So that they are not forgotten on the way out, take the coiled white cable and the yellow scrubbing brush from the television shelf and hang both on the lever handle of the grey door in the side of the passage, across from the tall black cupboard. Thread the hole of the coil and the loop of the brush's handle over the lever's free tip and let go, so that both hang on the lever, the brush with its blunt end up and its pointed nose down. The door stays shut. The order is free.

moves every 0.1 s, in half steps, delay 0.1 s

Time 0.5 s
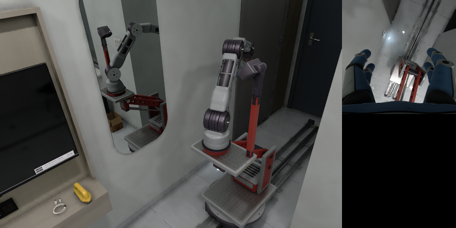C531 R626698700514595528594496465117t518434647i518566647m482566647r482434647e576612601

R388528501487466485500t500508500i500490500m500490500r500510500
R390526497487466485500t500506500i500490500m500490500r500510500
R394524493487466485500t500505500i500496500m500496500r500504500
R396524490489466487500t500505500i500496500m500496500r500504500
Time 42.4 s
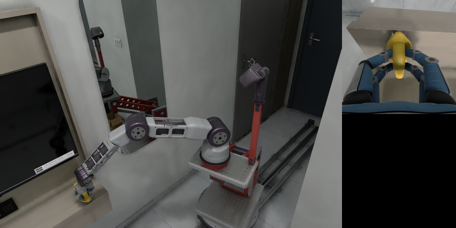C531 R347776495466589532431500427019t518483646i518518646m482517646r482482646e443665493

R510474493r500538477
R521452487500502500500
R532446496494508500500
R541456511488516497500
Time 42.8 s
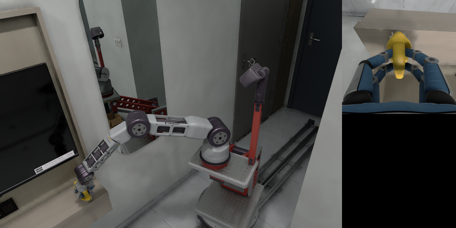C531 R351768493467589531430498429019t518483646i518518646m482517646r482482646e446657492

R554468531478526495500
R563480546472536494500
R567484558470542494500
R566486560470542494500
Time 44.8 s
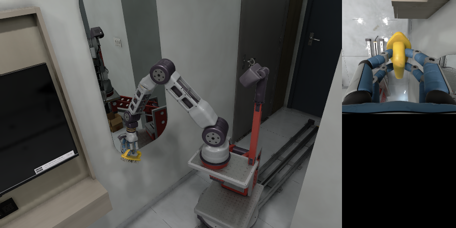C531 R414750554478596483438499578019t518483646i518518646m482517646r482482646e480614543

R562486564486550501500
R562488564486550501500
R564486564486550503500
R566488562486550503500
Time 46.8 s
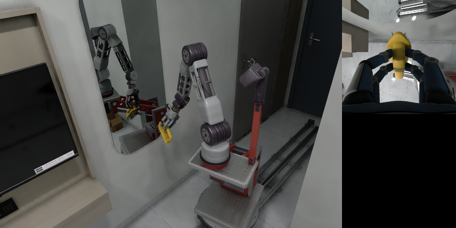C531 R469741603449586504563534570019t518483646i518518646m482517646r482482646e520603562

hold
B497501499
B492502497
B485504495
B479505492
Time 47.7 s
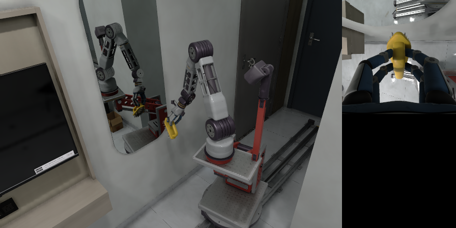C531 R483741618450586506566534567019t518483646i518518646m482517646r482482646e532603575

B450511482
B446511481
B441511479
B437511478
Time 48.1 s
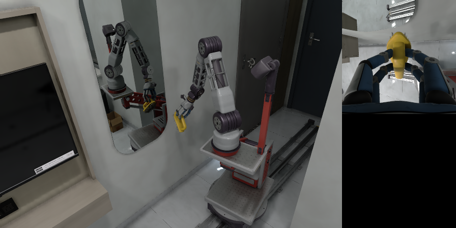C531 R502741639450586509569534564019t518483646i518518646m482517646r482482646e548603593

B434510476
B431510476
B428509475
B425508474
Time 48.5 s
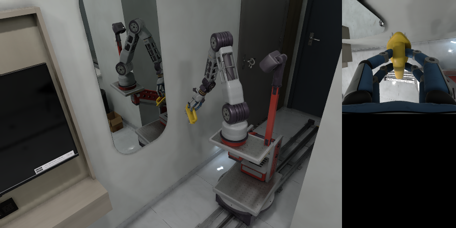C531 R526741665451586512573534559019t518483646i518518646m482517646r482482646e570603616

B424506473
B423505473
B423504473
B423502474
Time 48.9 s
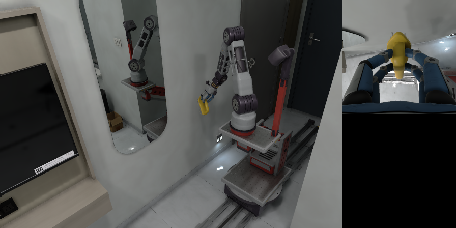C531 R554741694452586516578534553019t518483646i518518646m482517646r482482646e594603642

B424500474
B426500474
B429498475
B432496476
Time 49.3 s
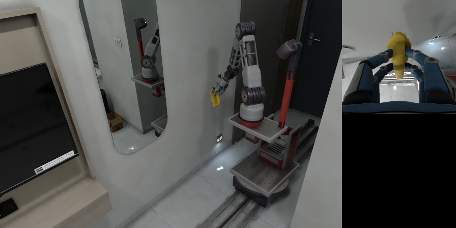C531 R582741722453586519581534547019t518483646i518518646m482517646r482482646e617603667

B434496477
B438495479
B443494480
B448494481
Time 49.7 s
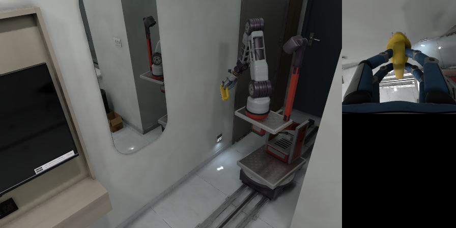C531 R605741745454586522584534542019t518483646i518518646m482517646r482482646e637603688

B452494483
B457494485
B464494487
B470495489
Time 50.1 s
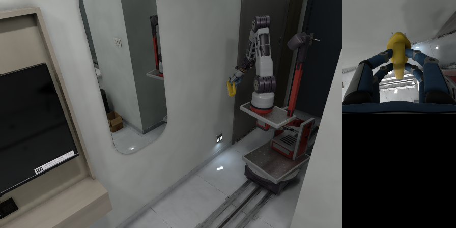C531 R622741762455586524586534538019t518483646i518518646m482517646r482482646e652603703

B476496491
B482497494
B488498496
hold
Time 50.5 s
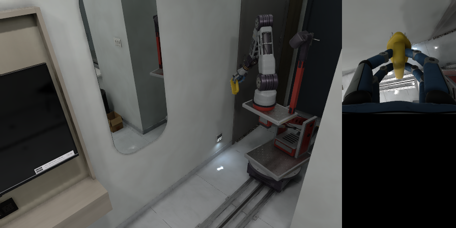C531 R630741768456586525587534536019t518483646i518518646m482517646r482482646e658603710

hold
hold
R522472505497514516500
R543444511496528534500
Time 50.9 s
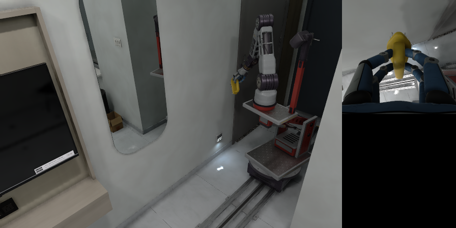C531 R631739769454585526587537533019t518483646i518518646m482517646r482482646e660602709

R559430516493536542500
R555432521493534542500
R556432528493534542500
R558434532493534542500
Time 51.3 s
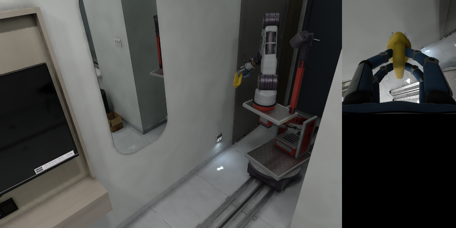C531 R643724774438570536577563510019t518483646i518518646m482517646r482482646e669600703

R562438536491534542500
R564440542491534542500
R567442548491532542500
R571444553491532544500
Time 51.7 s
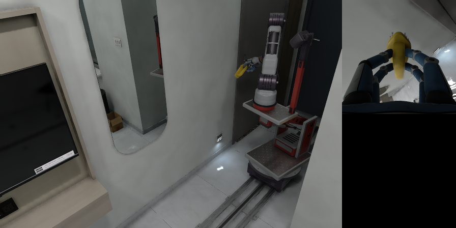C531 R655711783430553548555583489019t518483646i518518646m482517646r482482646e677601702

R574450559491530544500
R576452561491528546500
R580458565489526545500
R582462565489524545500
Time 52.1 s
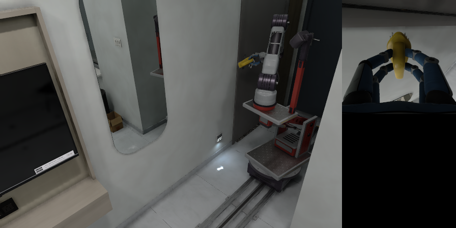C531 R671700795427534559523594474019t518483646i518518646m482517646r482482646e687606707

R582470569489522545500
R584476569487522547500
R584484573487520549500
R584490573487516549500
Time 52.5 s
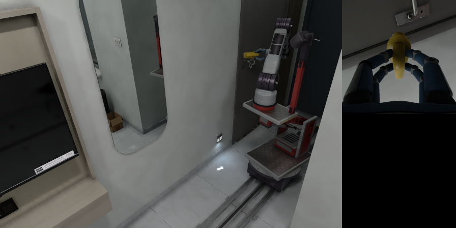C531 R688694810428516568487592464019t518483646i518518646m482517646r482482646e697615716

R581500577487514549500
R579508577487512551500
R573518577487510551500
R567526576487506553500
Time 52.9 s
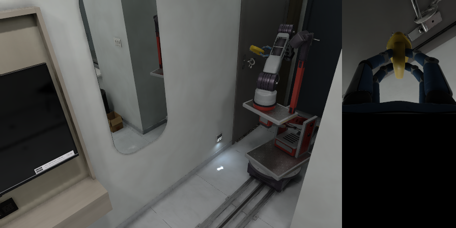C531 R705695827431498572453577457019t518483646i518518646m482517646r482482646e708631727

R559534576487504553500
R552544573485502553500
R542552571485498551500t500527485i500461478m500462478
R534560568487496551500
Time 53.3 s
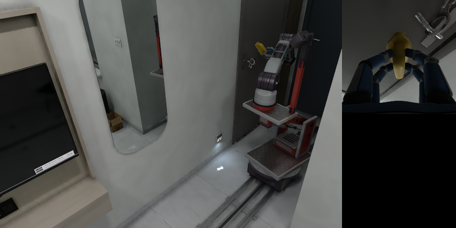C531 R716703842435481574429550450019t518483646i518518646m482517646r482482646e715653738

R524570562487494551500
R514576557487492553500
R503580550487490551500
R493584546485488551500
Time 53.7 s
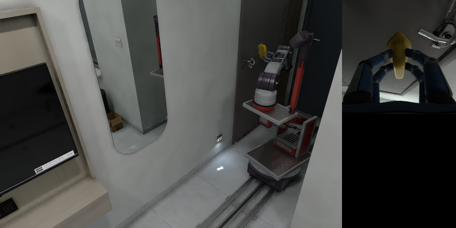C531 R720717854440466572421516441019t518483645i518518646m482517646r482482646e717680747

R486586539485486551500
R482584531487486547500
R487556519494490530500
hold
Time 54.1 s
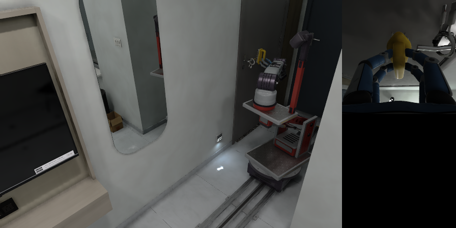C531 R717733860445454570426487434019t518483645i518518646m482517646r482482646e713706751

R500500502500500502500
R498498500
hold
hold
